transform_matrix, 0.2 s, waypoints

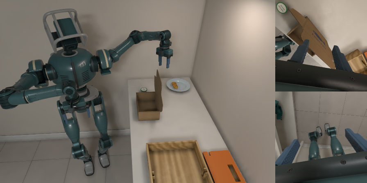R 414 -41 1071, 0 0 -100, 0 -100 0, 110. L 220 598 1176, 11 0 -99, 92 38 10, 56. Base. Camera 1247 -17 1825, -74 30 -60, 37 93 0
right matrix: 1.000 0.000 0.000 0.414 0.000 -1.000 0.001 -0.041 0.000 -0.001 -1.000 1.071; gripper: 0.110
left matrix: -0.378 0.920 0.107 0.220 0.925 0.381 -0.002 0.598 -0.043 0.098 -0.994 1.176; gripper: 0.056
base: 0.000 0.000 0.000

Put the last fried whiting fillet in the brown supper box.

right matrix: 1.000 0.000 0.000 0.414 0.000 -1.000 0.000 -0.041 0.000 0.000 -1.000 1.071
left matrix: -0.378 0.920 0.106 0.220 0.925 0.381 -0.003 0.598 -0.043 0.097 -0.994 1.176
base: 0.011 0.031 0.001
